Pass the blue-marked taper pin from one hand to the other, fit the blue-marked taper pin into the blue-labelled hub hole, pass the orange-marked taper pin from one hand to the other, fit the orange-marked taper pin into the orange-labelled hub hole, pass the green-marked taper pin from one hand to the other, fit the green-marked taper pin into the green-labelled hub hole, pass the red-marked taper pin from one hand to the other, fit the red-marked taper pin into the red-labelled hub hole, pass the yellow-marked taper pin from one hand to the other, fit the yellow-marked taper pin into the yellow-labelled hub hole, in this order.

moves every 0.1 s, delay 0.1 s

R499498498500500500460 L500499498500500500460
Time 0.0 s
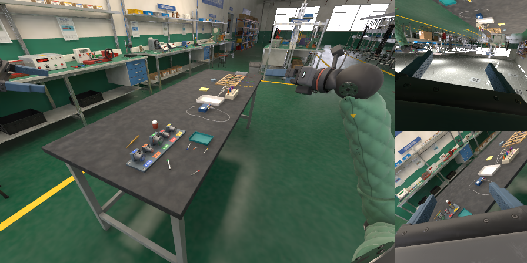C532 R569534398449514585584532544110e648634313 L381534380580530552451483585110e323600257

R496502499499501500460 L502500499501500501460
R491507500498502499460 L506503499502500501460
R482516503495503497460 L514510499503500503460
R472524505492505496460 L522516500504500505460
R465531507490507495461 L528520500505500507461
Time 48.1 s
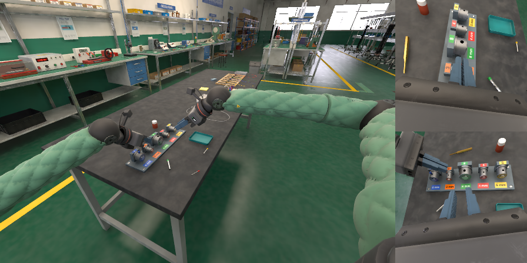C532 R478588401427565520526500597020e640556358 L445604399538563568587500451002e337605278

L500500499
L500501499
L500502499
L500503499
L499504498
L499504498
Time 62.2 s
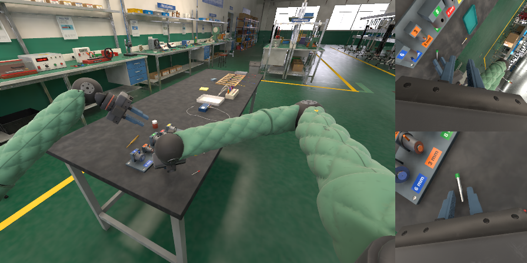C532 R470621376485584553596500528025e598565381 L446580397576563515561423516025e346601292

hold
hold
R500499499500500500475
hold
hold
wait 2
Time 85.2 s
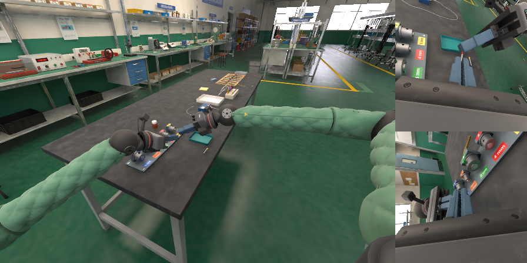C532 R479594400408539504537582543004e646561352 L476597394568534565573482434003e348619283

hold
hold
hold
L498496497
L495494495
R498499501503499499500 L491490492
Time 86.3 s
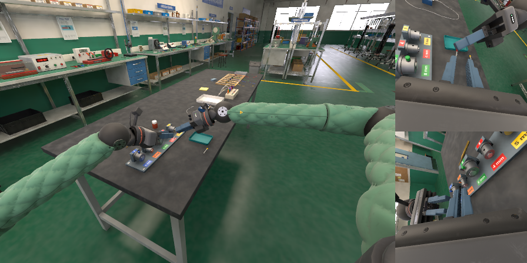C532 R475595404411545506541573554004e642559356 L470591392566540563573484434021e342612282

R484499519517497490500 L488490505495501509500
R484499519518497490500 L488490505495501509500
R484500518517497490500e475488518 L487490505495501509500
R483498519517497490500e471487519 L487490505495500509500
R483499519517497490500e471488518 L487490504495500509500
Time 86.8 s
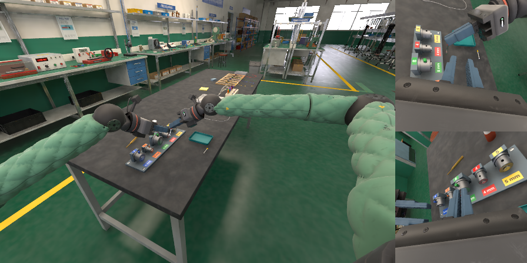C532 R467596415419557517547545576004e630553364 L464587395560555558574489434021e340597287

R484499519517497490500 L487490505495501509500
R485499518517497491500 L488490505495501509500
R487501516516498492500 L488490505495501509500
R490503512513498493500 L488490505495501509500
R494506506509498495500 L487490505495501509500
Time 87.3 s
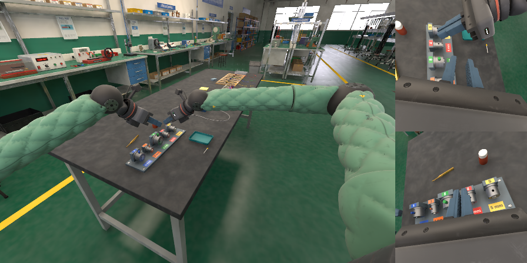C532 R460596425428563530547512587004e619547371 L458582398550569551574495433021e340584292

R497507502506499497500 L489491503496501508500e504481509
R499506500504500498500 L492493502497500505500e504487507
R499502499 L496496500498500503500e503493505
hold
L499498499
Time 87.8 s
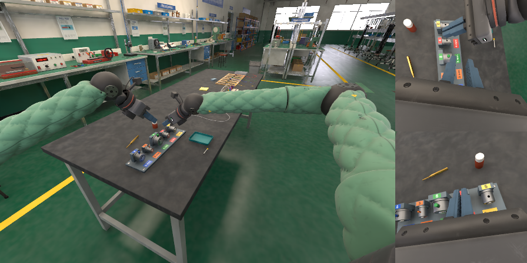C532 R458600427431563536546500589004e616548373 L453580401542578546574499433021e341576295

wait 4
R500498498
hold
hold
hold
R500500498
R500501499
R500503499
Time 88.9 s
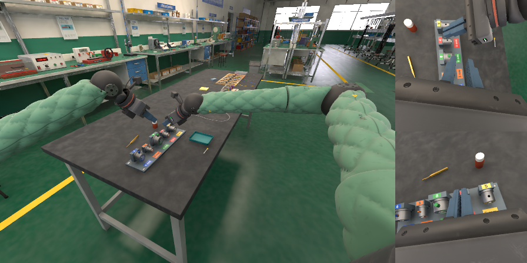C532 R458600427431563536546500589004e616548373 L453579401542578546574500433021e341575295

R500503499
R500504498
R500504498
R500503498
R499502499
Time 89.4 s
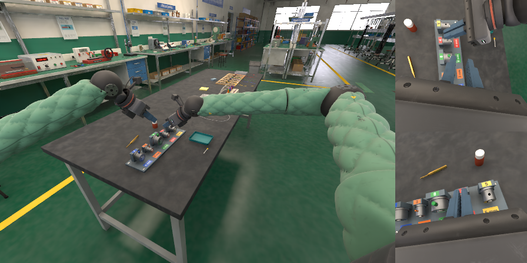C532 R458603427431563536546500589004e616549373 L453579401542578546574500433021e341575295

R499500499
hold
hold
R500501498
R500504498
R500507499e495503503
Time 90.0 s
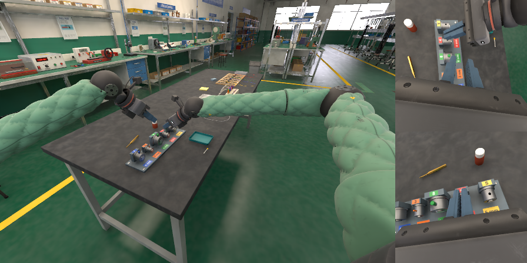C532 R458604427431563536546500589004e616550373 L453579401542578546574500433021e341575295

R500508499e492503504
R500507499
R500506499
hold
hold
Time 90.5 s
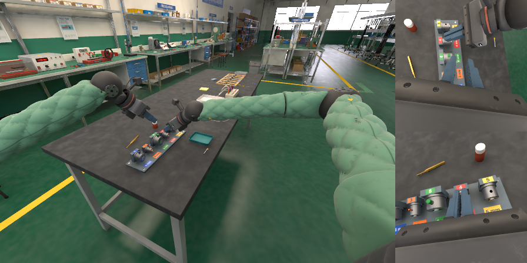C532 R458608427431563536546500589004e616551373 L453580401542578546574500433021e341575295

hold
R500499499500500499510
R500499499500500499509
hold
hold
R499495498499500497500
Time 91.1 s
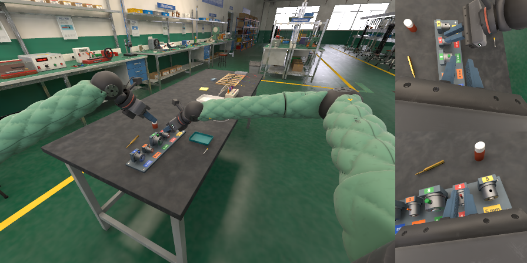C532 R459609427431564535546500589013e616551373 L453580401542578546574500433021e341575295

R498489499495500490500
R499488499492500485500
R500492499492500483500
R502498500492500483500e472481510
R503499500491500483500
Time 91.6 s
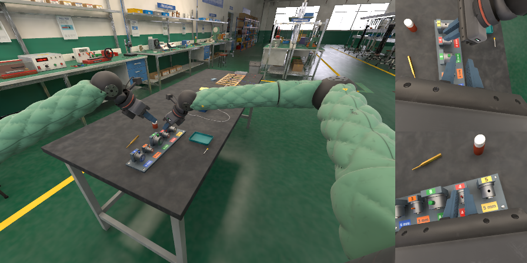C532 R459606428446580528546500589013e609543376 L453580401542578546574500433021e341575295

R503499500491500483500
R503499500492500483500
R503500500492500483500
R503500500492500483500
R502503500494500487500
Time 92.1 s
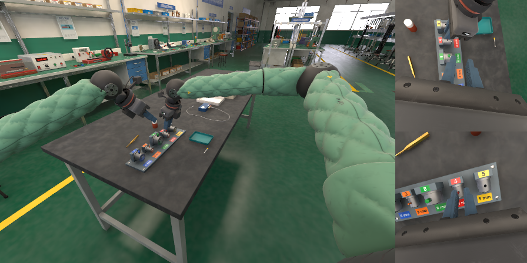C532 R461606428473595514546500589013e595534380 L453579401542578546574500433021e341575295

R501507499497500493500
R501511499
R500513499e491508504
R500513499e491507504 L500498499
hold
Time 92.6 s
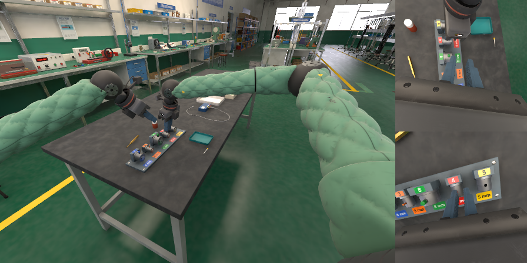C532 R461610429481598510546500589012e589533382 L453579401542578546574500433021e341575295

R500509499
hold
hold
R500501499
R499495498
R497494494
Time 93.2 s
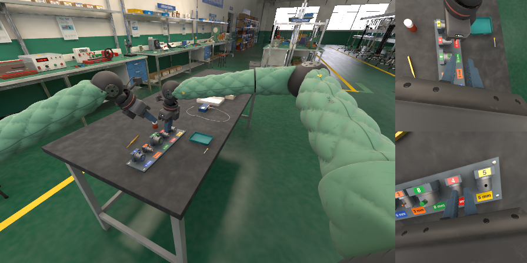C532 R461610429481598509546500589013e589533382 L453580401542578546574500433021e341575296

R496495490 L500497497
R497501492
R498506496
R499506499
hold
